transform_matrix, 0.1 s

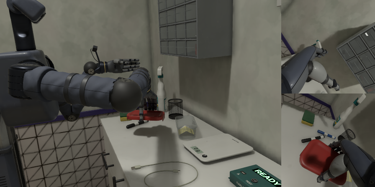R 505 -33 953, -5 2 -100, 54 84 -1, 96, tips 15 -9 124, 21 103 125, 4 100 125, -13 100 122, -28 95 107. L 522 177 1175, 74 -67 2, -67 -74 4, 96, tips 15 12 123, 21 -106 124, 4 -106 125, -13 -107 122, -28 -104 102. Camera 202 -1037 1300, 27 93 -23, 95 -29 -7
right matrix: -0.841 0.539 -0.049 0.505 0.539 0.842 0.015 -0.033 0.050 -0.014 -0.999 0.953; gripper: 0.096; thumb: 0.015 -0.009 0.124; index: 0.021 0.103 0.125; middle: 0.004 0.100 0.125; ring: -0.013 0.100 0.122; little: -0.028 0.095 0.107
left matrix: 0.010 -0.671 0.742 0.522 0.048 -0.741 -0.670 0.177 0.999 0.042 0.025 1.175; gripper: 0.096; thumb: 0.015 0.012 0.123; index: 0.021 -0.106 0.124; middle: 0.004 -0.106 0.125; ring: -0.013 -0.107 0.122; little: -0.028 -0.104 0.102

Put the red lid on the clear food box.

right matrix: -0.752 0.658 -0.040 0.523 0.658 0.753 0.012 -0.040 0.038 -0.017 -0.999 0.954; gripper: 0.080; thumb: 0.014 0.008 0.127; index: 0.021 0.094 0.127; middle: 0.004 0.093 0.125; ring: -0.012 0.097 0.122
left matrix: 0.010 -0.671 0.742 0.522 0.048 -0.741 -0.670 0.178 0.999 0.042 0.025 1.175
